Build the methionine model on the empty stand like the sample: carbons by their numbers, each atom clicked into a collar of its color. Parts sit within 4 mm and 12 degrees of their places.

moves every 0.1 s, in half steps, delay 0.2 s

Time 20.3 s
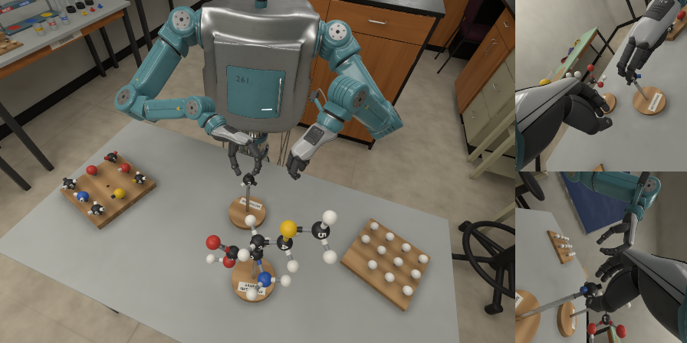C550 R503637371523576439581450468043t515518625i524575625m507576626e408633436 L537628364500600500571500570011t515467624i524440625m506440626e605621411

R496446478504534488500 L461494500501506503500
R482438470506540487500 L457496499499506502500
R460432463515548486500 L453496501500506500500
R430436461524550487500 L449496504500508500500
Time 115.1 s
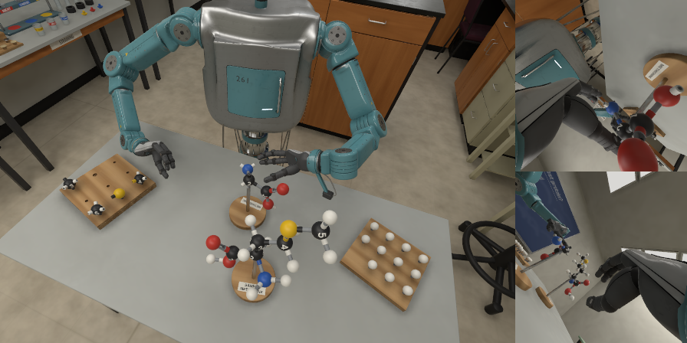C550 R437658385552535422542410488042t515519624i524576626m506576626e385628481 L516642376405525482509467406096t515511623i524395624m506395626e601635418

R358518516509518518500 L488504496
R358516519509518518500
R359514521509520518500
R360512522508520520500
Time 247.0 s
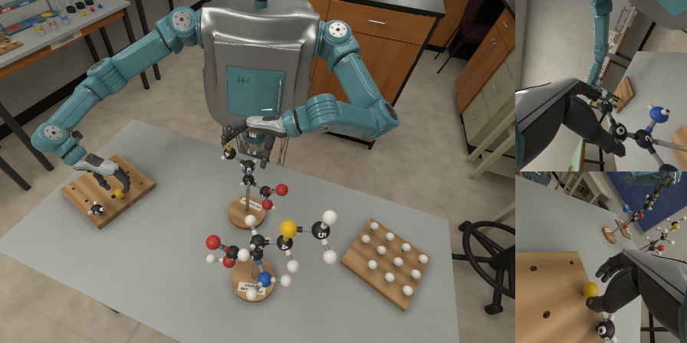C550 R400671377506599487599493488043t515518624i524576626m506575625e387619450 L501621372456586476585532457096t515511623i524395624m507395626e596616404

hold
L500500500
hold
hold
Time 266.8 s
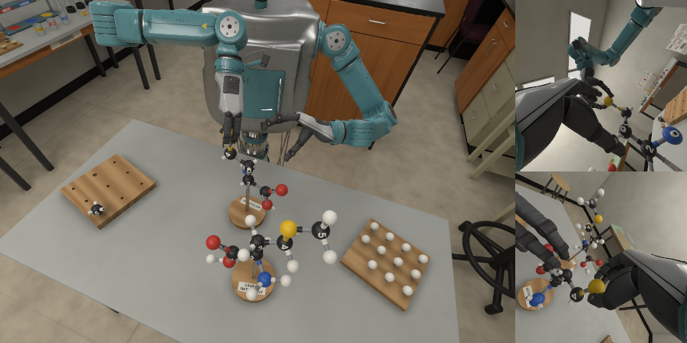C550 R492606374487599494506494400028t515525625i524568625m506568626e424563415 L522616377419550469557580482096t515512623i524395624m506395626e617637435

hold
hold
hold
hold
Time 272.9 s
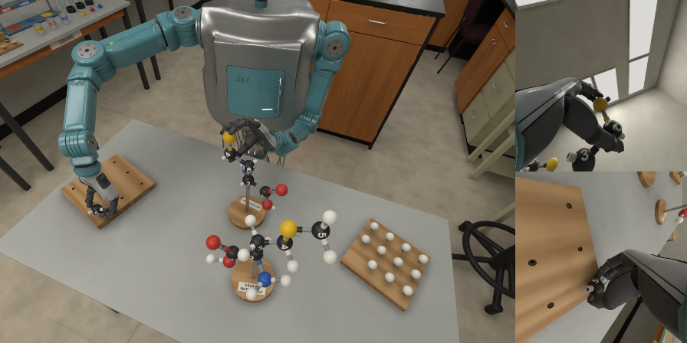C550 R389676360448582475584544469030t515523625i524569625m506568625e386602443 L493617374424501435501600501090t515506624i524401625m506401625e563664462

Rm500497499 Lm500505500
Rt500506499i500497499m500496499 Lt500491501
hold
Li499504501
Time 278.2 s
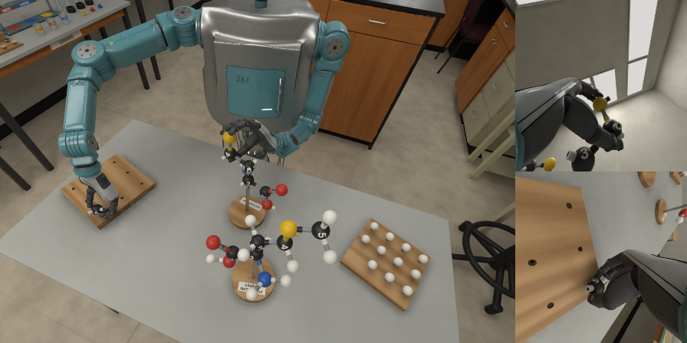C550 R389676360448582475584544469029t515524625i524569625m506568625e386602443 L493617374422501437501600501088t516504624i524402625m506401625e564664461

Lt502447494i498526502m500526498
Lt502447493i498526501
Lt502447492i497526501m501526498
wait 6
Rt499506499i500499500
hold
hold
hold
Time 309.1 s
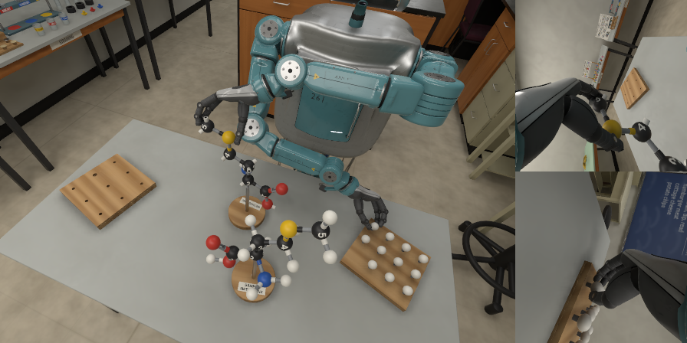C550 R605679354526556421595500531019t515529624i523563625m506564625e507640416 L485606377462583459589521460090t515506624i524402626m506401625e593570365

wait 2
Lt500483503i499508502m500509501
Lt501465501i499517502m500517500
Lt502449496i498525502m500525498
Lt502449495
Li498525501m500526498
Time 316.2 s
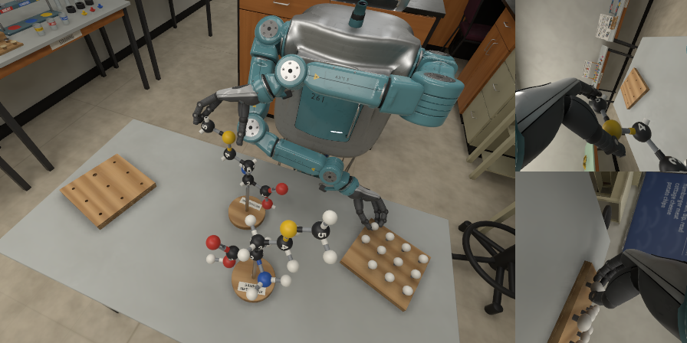C550 R605679354526556421595500531019t515529624i523563625m506564625e507640416 L485606377462583459589521460096t515512623i524395624m506394626e594570365

hold
R500498500 L500498500
R500476500 L504490505
R498446499503502499500 L509478511
R494418501507504497500 L514470515
R491400503512504494500 L516468516
R481380504516506491500 L517458521
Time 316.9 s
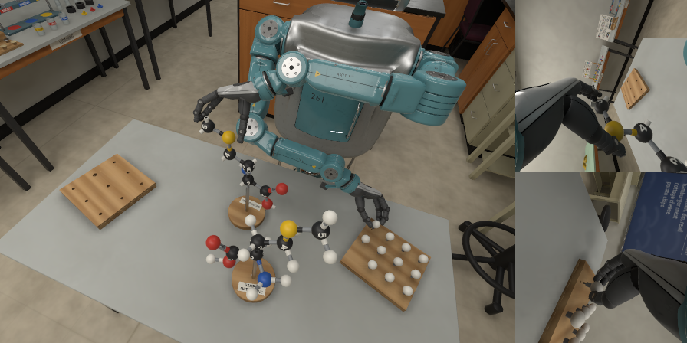C550 R605674354525557422595500531019t515529624i523563625m506564625e506638415 L486604378462583459589521459096t515512623i523395625m506394626e594569365

R471366504520508489500 L521446526e514462507
R458358505522508489500t499506499i500498500 L527428535e518448513
R451358505524508490500t499507498m499496498 L531412543e519442518
R442362503524510490500i500497499 L534394553e517438524
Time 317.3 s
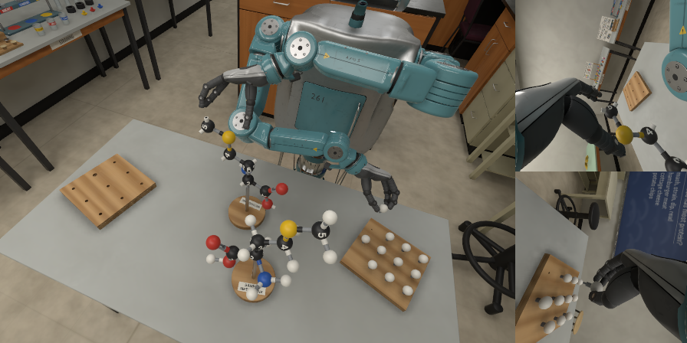C550 R601650355526563427596491526019t515529624i523563625m506564625e500630410 L490595382462583459589521459096t515512623i523395625m506394626e597563366

R433368502525510488500t500507498 L533382557e513434534
R424370501527510485500 L529374559e515420549
R417374501529512486500 L527374560e521406568
R409382498532512486500 L522378559e524402585
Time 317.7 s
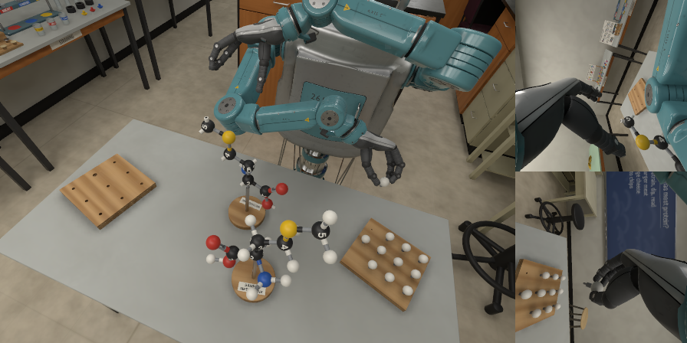C550 R589622357527573437596480517018t514530624i524563625m506564625e491615406 L497574392462583459589521460096t515512623i523395625m506394626e600550371

R399390495533512484500 L518384554e522412591
R388402493537514482500 L511400547e514434582
R376416492540516481500 L507422536e505456567
R367438488541516480500 L502454521e500478542
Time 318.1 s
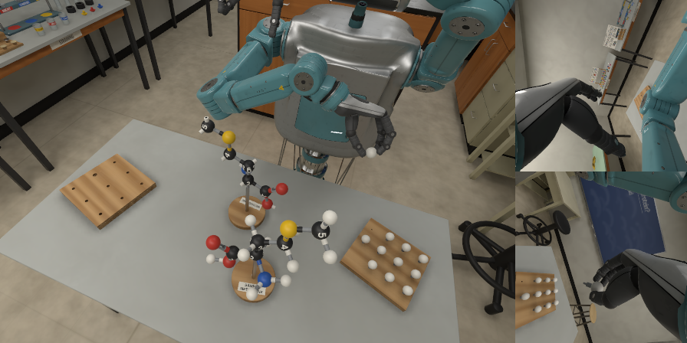C550 R570597357531582452594467503018t514530624i524563625m505564625e481603407 L502549404462583459589521459096t515512623i523395625m506394626e605531387

R359460485544516479500
R355488485546518479500
R354514482546518479500
R359546482545518480500
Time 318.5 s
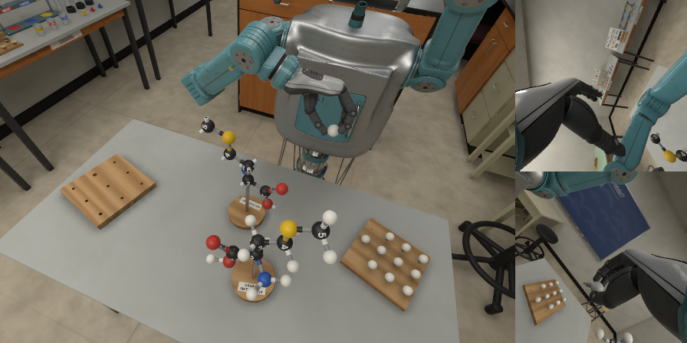C550 R543583357539588474587455481018t514530624i524563625m505564625e470598414 L503538410462583459589521459096t515512623i523395625m506394626e606525397

R367568481544518479500
R379590482543516481500
R389604484541516482500
R403616486537514485500
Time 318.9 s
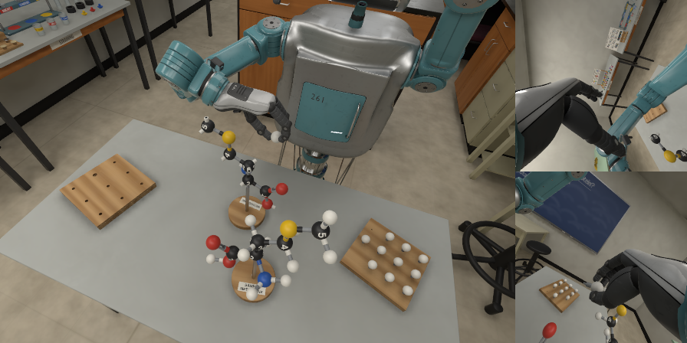C550 R514590354552586496576452455018t514530624i524563625m505564625e463602421 L502538409462583459589521459096t515512623i523395625m506394626e606525396

R413624488535514485500
R428632491535514485500
R439638497536514486500
R459642506537514485500
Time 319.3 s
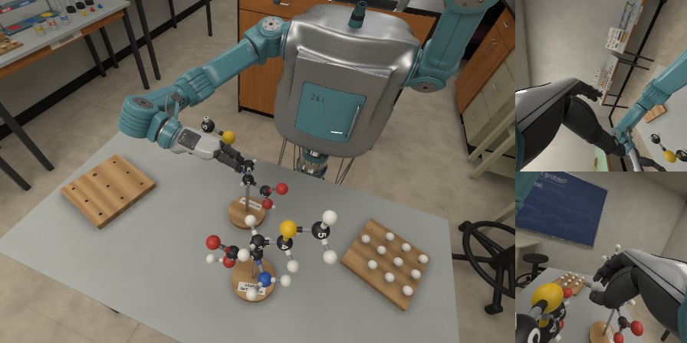C550 R493613352563576513564458435018t514530624i524563625m505564625e463609424 L502538409462583459589521459096t515512623i523395625m506394626e606525396

R483638515536514483500
R505602521528510488500t501507498
R521554522519508494500e492544536
R527516521511504498500e477538550
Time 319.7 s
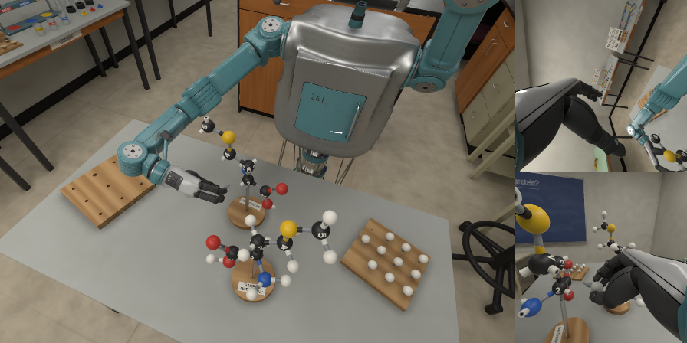C550 R485642354574562525552470420018t514530624i524563625m505564625e468615421 L502538409462583459589521459096t515512623i523395625m506394626e606525396

R525500520e479528544
R516496511e489516526
hold
hold
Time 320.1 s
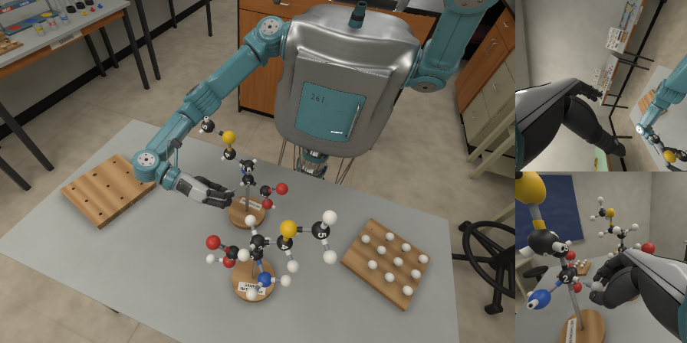C550 R490648358577558528548476416018t515530624i524563625m505564625e466623429 L502538409462583459589521459096t515512623i523395625m506394626e606526396

hold
hold
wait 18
R503498502500502500500
R505496503502504501500
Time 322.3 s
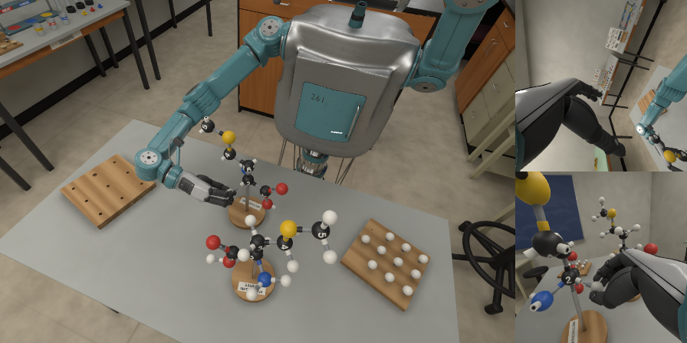C550 R490648359577558528548476416018t515530624i524563625m505564625e465623430 L502538409462583459589521459096t515512623i523395625m506394626e606525396

R504498505502504501500
R505498503
R505498503
R505498503
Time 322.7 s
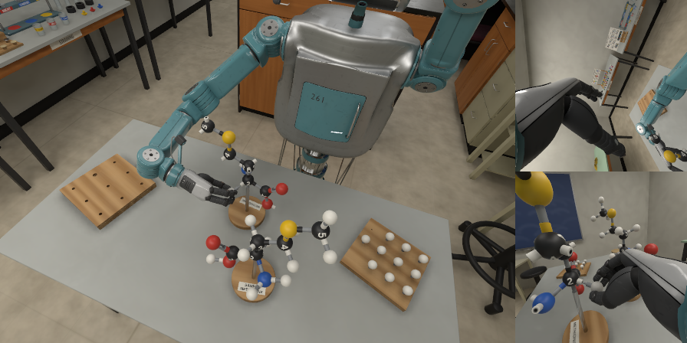C550 R491647359577558526547477415018t515530624i524563625m505564625e464624432 L502538409462583459589521459096t515512623i523395625m506394626e606525396

R505498503
R507496505
R505500503503500495500
R502502501507500490500
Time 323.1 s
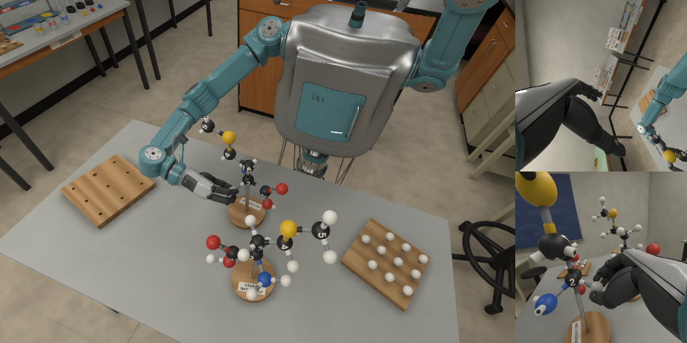C550 R492647360577558526547477415018t515530624i524563625m505564625e464625434 L502538409462583459589521459096t515512623i523395625m506394626e606525396

R500504500506500492500
hold
hold
hold
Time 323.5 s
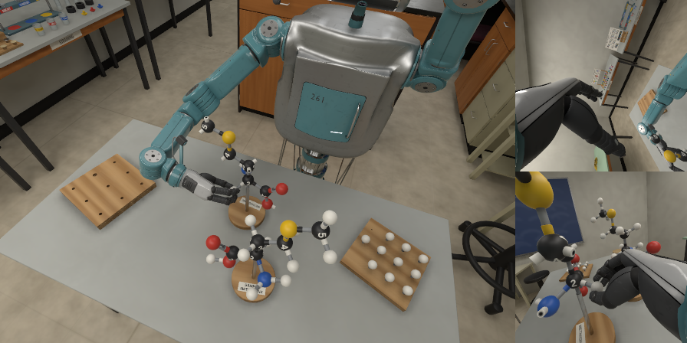C550 R493647360580553528545477414018t515530624i524563625m505564625e464626433 L502538409462583459589521459096t515512623i523395625m506394626e606525396

hold
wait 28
Rt501506499m501497499 Lt500494502i500502501m500501500
Rt501503500i500499500m500499500 Lt500493502i500505501m500505500
Rt500499500i500501500m499500500
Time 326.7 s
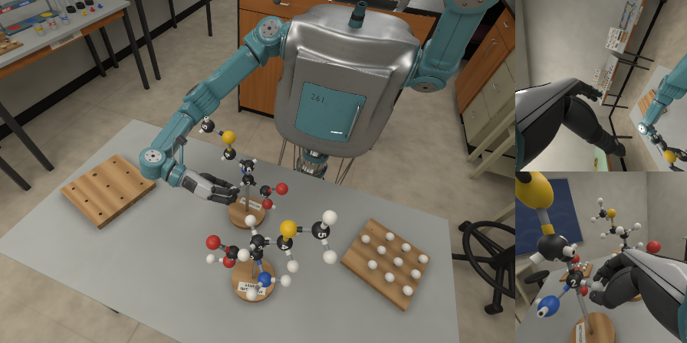C550 R493647361580553528546477414018t515530624i524563625m506564625e465626433 L502538409462583459589521459096t515512623i523395625m506394626e606525396

Rm499501500 Li501504500
Rt500498500i500502500m500502500 Lt500499500i501501500m500499500
Rt500498500i500503500m500503500 Lt500493501i500502501m500503500
Rt500495500i500505500m500505500 Lt500500499i500500499m500500499
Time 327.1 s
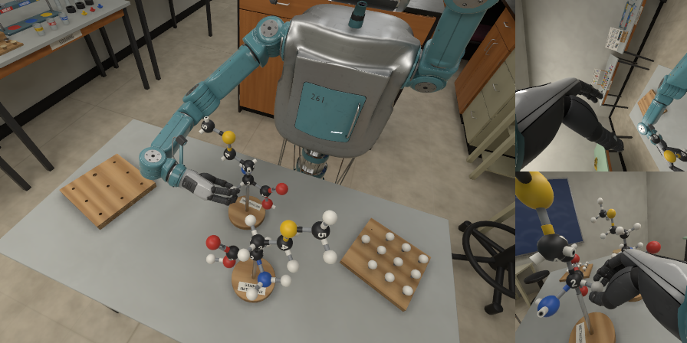C550 R493647361580553528546477414021t515528624i524564625m505565625e464626433 L502538409462583459589521459091t515505625i524401626m506399626e606525396

Ri500506500m501504500 Lt500498500i500501500m500501500
Rm501503500 Lt500487501i500507500m500506500
Rt500498500 Lt500502500i500499500m500502500
hold
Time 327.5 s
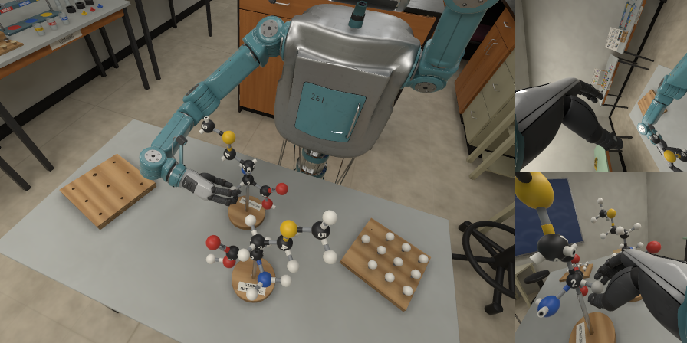C550 R493647361580553528546477414031t515524624i524570625m506570625e464626433 L502538409462583459589521459087t515502625i524402626m506399625e606525396

R492494497
R480486494
R472480491
R472476491
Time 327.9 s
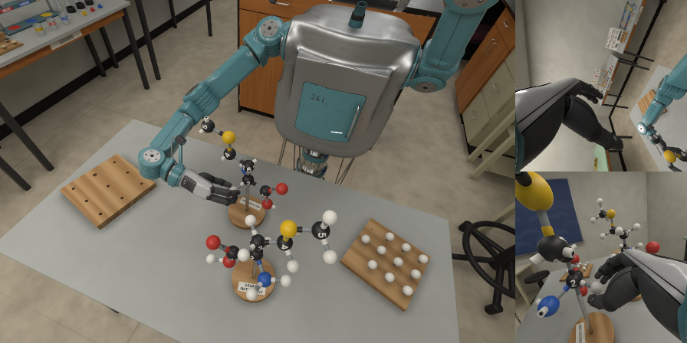C550 R492646360580553528546477414033t514523624i524571625m506571625e464625433 L502538409462583459589521459088t515504625i524402626m506402625e606525396

R472462491496500502500
R471446492492500504500
R473422496489500505500
R481398499488500506500
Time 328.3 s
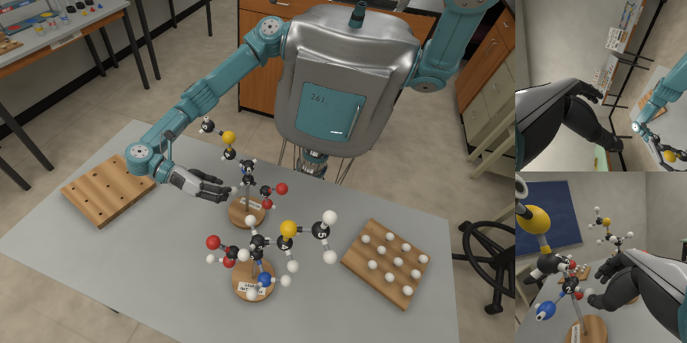C550 R486640358579554527546476414033t514523624i524571625m506571625e464620429 L502538409462583459589521459088t515504625i524402626m506402625e606525396

R494378505484498509500e471456514
R508364510482498509500e470454518
R523360516479500510500
R538360519479500510500
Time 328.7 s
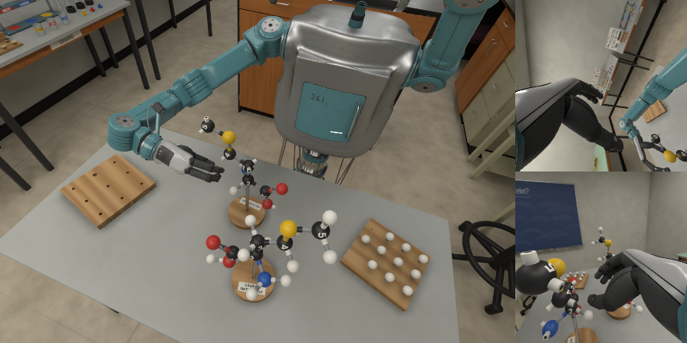C550 R483618358576561522548470417033t514523624i524571625m506571625e460613430 L502538409462583459589521459088t515504625i524402626m506402625e606525396

R553366522478500511500
R566374524475500512500
R581386527472498512500e492462502
R595398527471498514500
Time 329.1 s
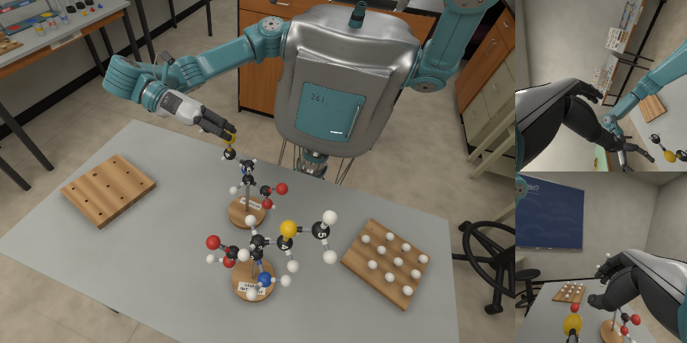C550 R491589362570570511551462423033t514523624i524571625m506571625e455604433 L502538409462583459589521459088t515504625i524402626m506402625e606526396

R614422528467498516500
R628450526464500517500
R636490521464500517500
R637524517466498518500
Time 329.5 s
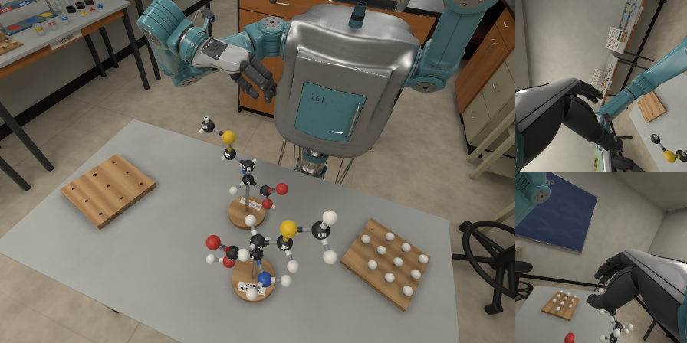C550 R512571367561579495557452433033t514523624i524571625m506571625e455597432 L502538409462583459589521459088t515504625i524402626m506402625e606525396

R630556510467498516500
R620578503471498514500
R609596498475498512500
R598608495476498510500
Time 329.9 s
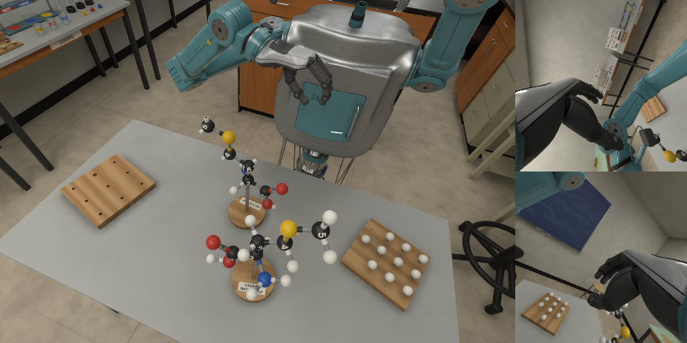C550 R540577369551583476564445446033t514523624i524571625m506571625e458598427 L503538409462583459589521459088t515504625i524402626m506402625e606525396

R589616491478500511500 L500506490509494497500
R584618488479500510500 L499516477521486495500
R577620483480500511500 L500536451532478493500
R571624481482500509500 L501556428538472490500
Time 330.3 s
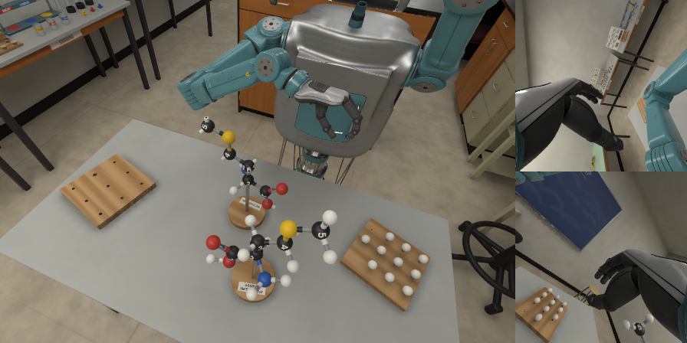C550 R560599367544582462569442456033t514523624i524571625m506571625e464609423 L503539408464585462590522463088t515504625i524402626m506402625e606526396

R565626480482500509500 L503576407544468486500e502532448
R562628477484500509500 L503592397546468486500e502540441
R559628475484500509500 L504600393547468489500e503548436
R557630471484500509500 L504606393547468489500e500556437
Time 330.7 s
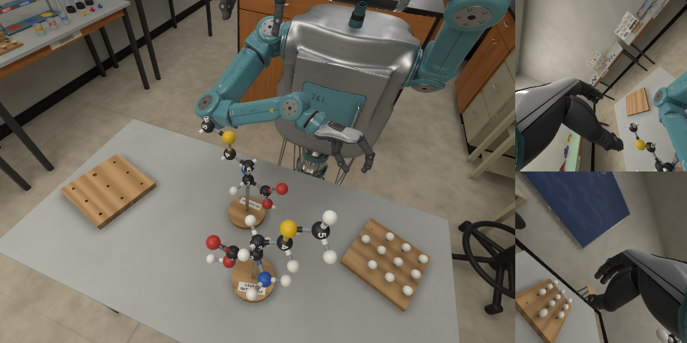C550 R574625363539579452573442464033t514523624i524571625m506571625e475627422 L503552393477596482597521488088t515504625i524402626m506402625e605531388

R552628468484500509500 L502610395545466487500
R546624466485500507500 L502614399544468486500
R536612466488500506500 L502620406544468486500
R529596464489500505500 L503624412544468489500e485576455
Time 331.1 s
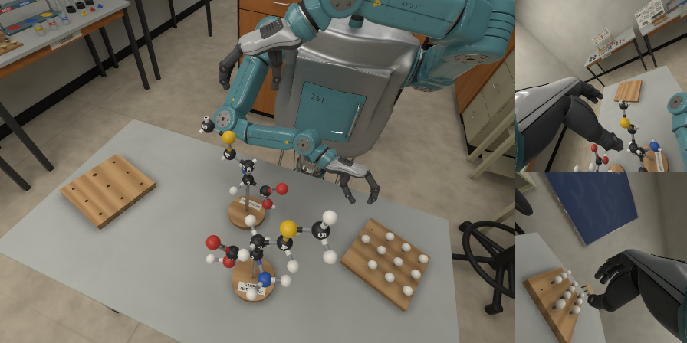C550 R586652356535575444576443470033t514523624i524571625m506571625e488641425 L504575372487599511598511517088t515504625i524402626m506402625e605542375

R524576465492500504500 L501630421544468489500e482580463
R519560469495500504500 L499634431542468488500e479588471
R510534478 L494640452542470488500e474594477
R502514490 L492642470540470489500
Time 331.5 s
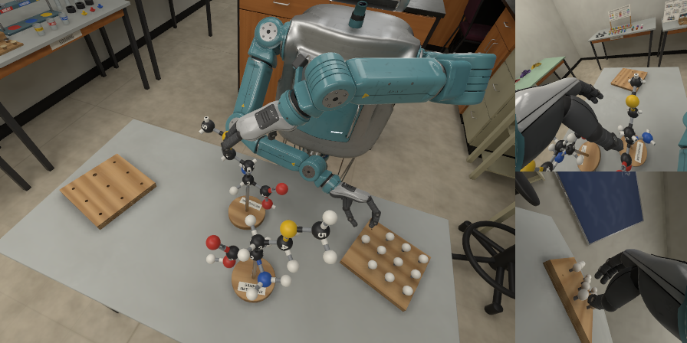C550 R592671349532572439579444475033t514523624i524571625m506571625e498647426 L504601356490591540591492540088t515504625i524402626m506402625e602559365

L490628498534476490500
L490608518526480491500e493582493
L490582532518486495500e500560493
L491560535511492498500
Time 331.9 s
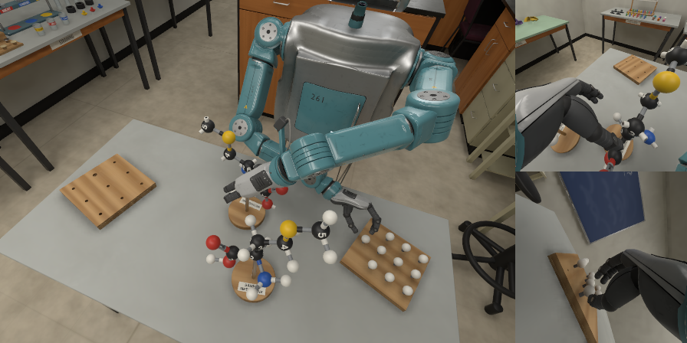C550 R593674347532572439579444475033t514523624i524571625m506571625e501647425 L503628352488578562581472552088t515504625i524402626m506402625e596578362

L495534525
hold
hold
hold
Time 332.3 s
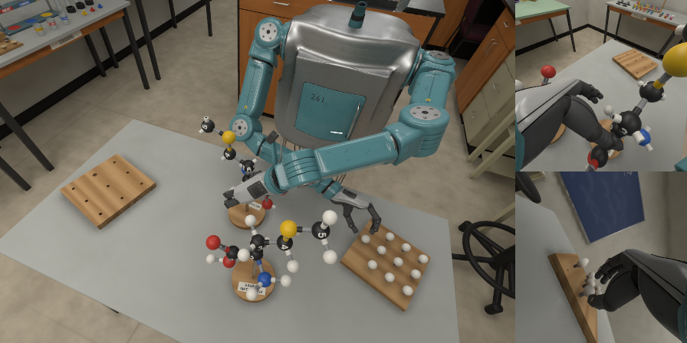C550 R593674347532572439579444475033t514523624i524571625m506571625e501647425 L501639358486573566578467554088t515505625i524402626m506402625e596587361

hold
L499502502
L498504503
hold
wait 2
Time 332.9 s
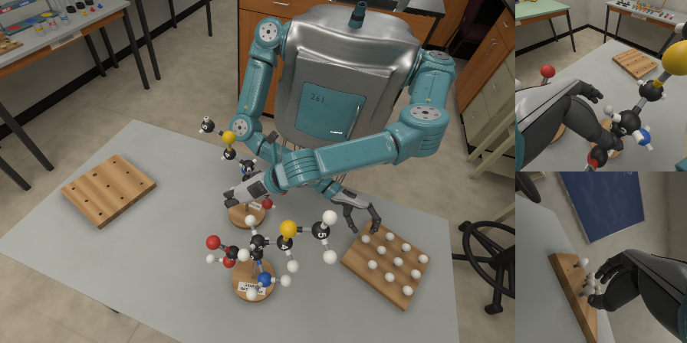C550 R593674347532572439579444475033t514523624i524571625m506571625e501647425 L501639359486574566578467554088t515505625i524402626m506402625e596587361

R505508493 L499510509501500498500
R509518484 L496520517502500497500e496520502
R511522481 L495526521502500497500e496526502
R510518482 L497522518e500520500
R507510490 L499512512e503510499
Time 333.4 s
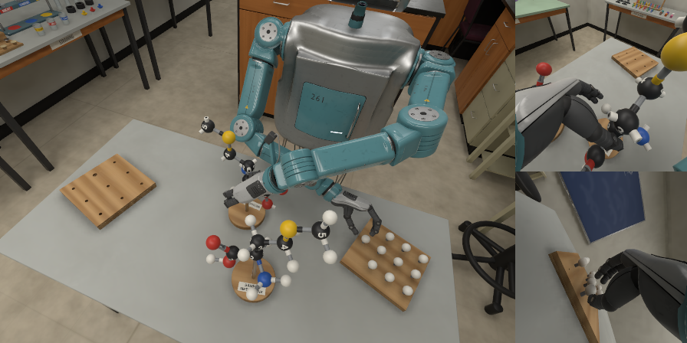C550 R593676346532572439579444475033t514523624i524571625m506571625e502647424 L501641361486573567577466553088t515505625i524402626m506402625e596589361

R502504497
hold
hold
hold
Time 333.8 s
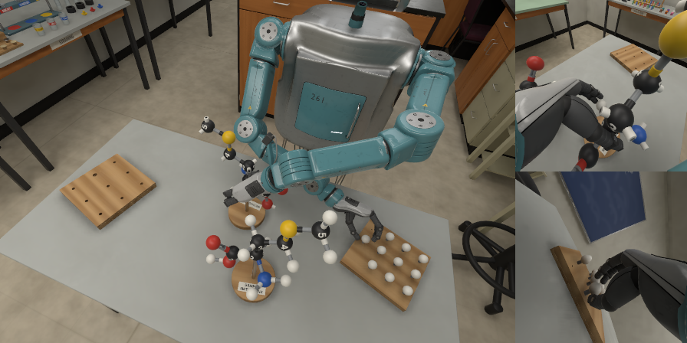C550 R595678343532572439579444475033t514523624i524571625m506571625e505646423 L500644363487573567577465553088t515505625i524402626m506402625e596592361

R501502498t501502500i500497500m500497500 L499502502t500498500i500502500m500503500
R502504497t501508500i500492500m500495500 L498504503t500492500i500508500m500508500
Rt501509500i500495500 Lt500489500i500511500m500512500
Rt500503500i500495500m500495500 Lt500495500i500503500m500501500
R500500500t500503500i500496500m500495500 Lt500492501i500502501m500503500
Rt500499500i499499500m501500500 Lt501478500i499508501m500509499
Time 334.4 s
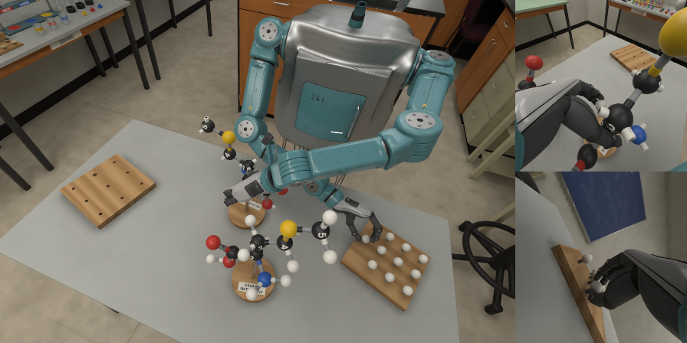C550 R595679343532572439579444475022t515529624i524565625m506567625e505646422 L500645363487573567577465553075t515498625i524409626m506408625e595592361

Rt500505499i499499499m500500499 L500500500t502464496i498517500m500518497
Lt502461495i498518500m500519498
Rt501506499i500497499m500498499 Lt502461494i498520499m500520497
Lt502461493
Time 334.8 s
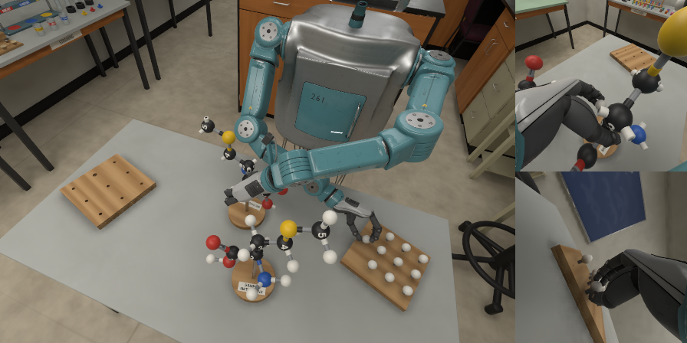C550 R595679343532572439579444475021t515529624i524565625m507565625e505646422 L500645364487573567577465553071t515496625i524410626m506410625e596592361

Rm500497500
hold
hold
Rt500506499i499496500
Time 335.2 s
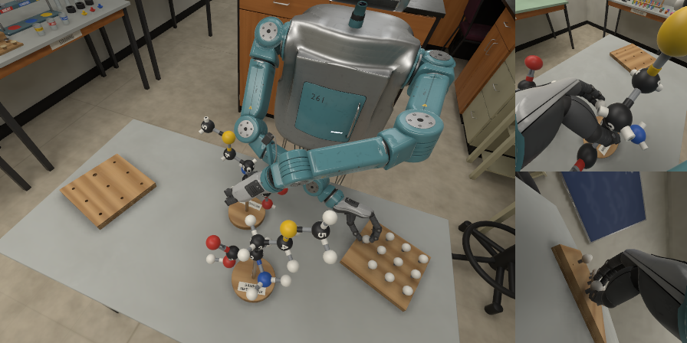C550 R595679343532572439579444475019t515530624i524564625m507565625e505646422 L500645364487573567577465553069t515495625i524411626m505411625e596592361

Rm500497499
Ri499496499
hold
Rt501507498
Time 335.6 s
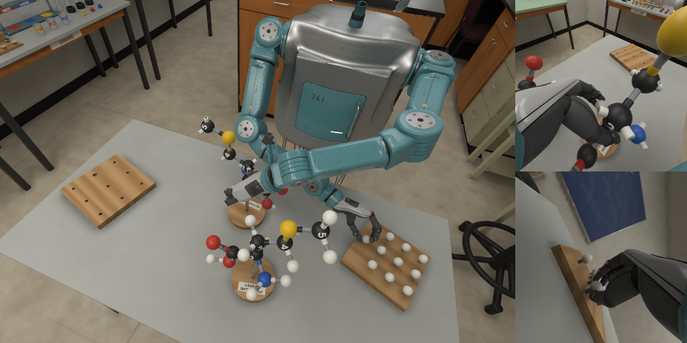C550 R595679343532572439579444475019t515530624i524564626m506564625e505646422 L500645364487573567577465553069t515495625i524411626m505411625e596592361

hold
hold
Ri500496499 Lm501518497
Rt501507498
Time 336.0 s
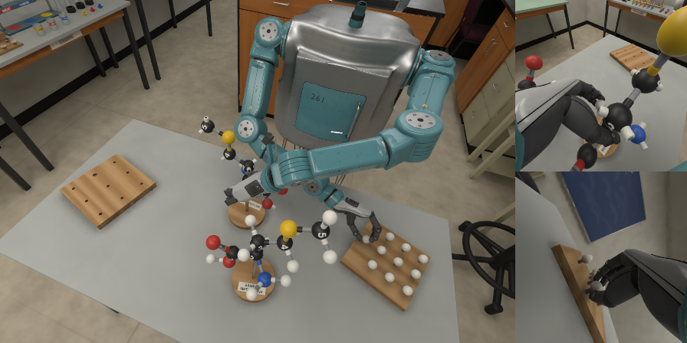C550 R595679343532572439579444475019t515530624i524564625m506564625e505646422 L500645364487573567577465553069t515495625i524411626m505411625e596592361

Rm500496499
hold
hold
hold
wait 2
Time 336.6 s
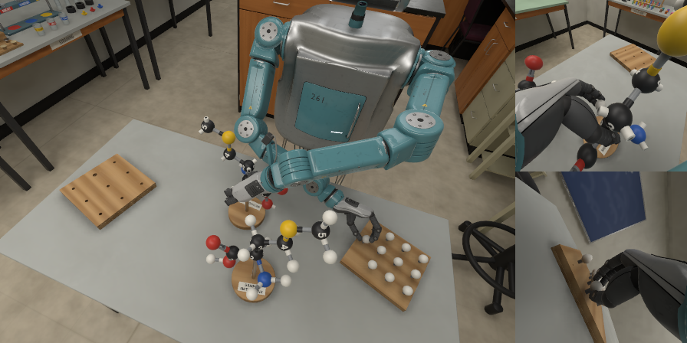C550 R595679343532572439579444475018t515530624i524564625m507564626e505646422 L500645364487573567577465553069t515495625i524411626m505411625e596592361

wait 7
Lt502468496i498515499m501515498
Lt500488500i499506500m500506500
Lt500501500i500499500m500499500
Lt500501500i500499500
Lt500501500i500498500m500498500
Lt500501500i500498500m500498500
Rt502508498 Lt500504500i500494500m500494500
Lt500507500i500492500m501493500
Lt500505500i499494500
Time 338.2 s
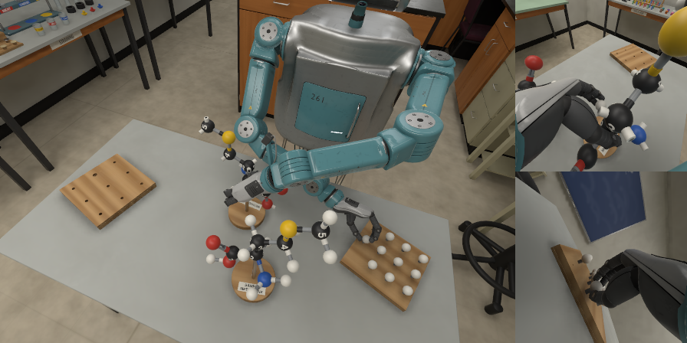C550 R595679343532572439579444475018t515530624i524564625m507564626e505646422 L500645363487573567577465553076t515499625i525408626m505408625e595592361

Li499499500
Le503508499
L501490491
L505480482i500500499e503508499
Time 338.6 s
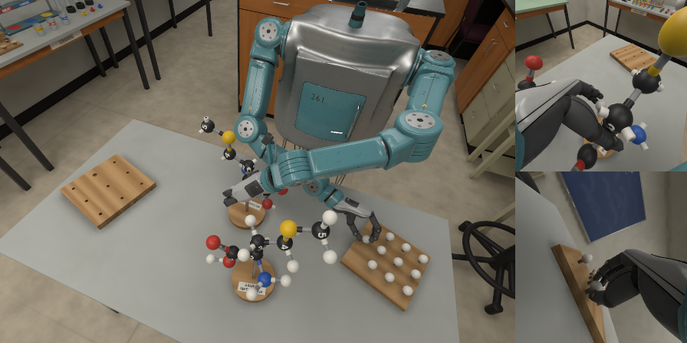C550 R595679343532572439579444475018t516530624i524564625m507564625e505646422 L500645363487573567577465553088t515505625i524402626m506402625e595592361

L506472477
L509470477497500501500
L518460474492498502500i500499500
L533448470486496503500
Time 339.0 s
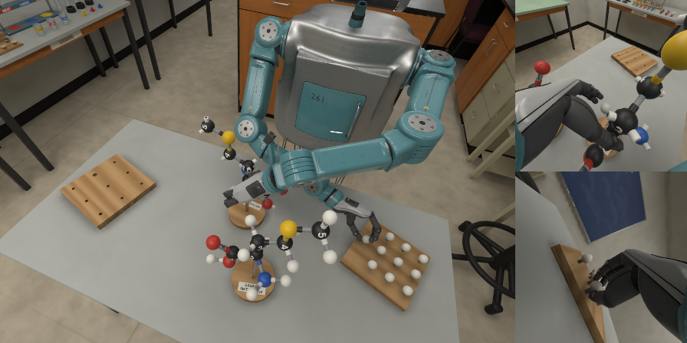C550 R595679343532572439579444475018t516530624i524564625m507564625e505646422 L501640360487573567577465553088t515505625i524403625m506402625e596593361

L557438467482496502500
L580430468479496502500
L602426469476496503500e616432476
R500498500 L619428468476494503500
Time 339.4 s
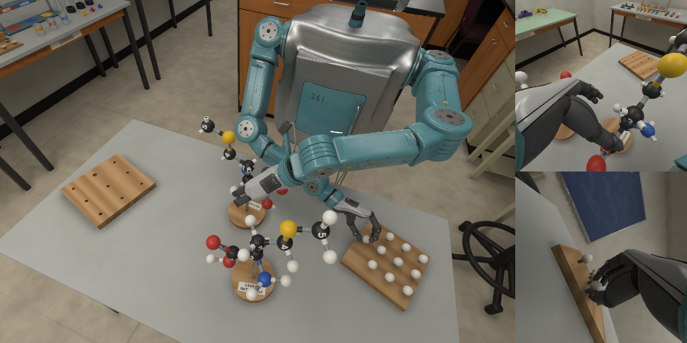C550 R595679343532572439579444475018t516530624i524564625m507564625e505646422 L509629353484580558576473559088t515505625i524402625m506402625e605586357

R500476500 L630434471474494502500
R500448500501502498500 L635442474473494503500
R496420502507504497500 L637450478473496503500e641468525
R489402505512504494500 L639456479474496502500
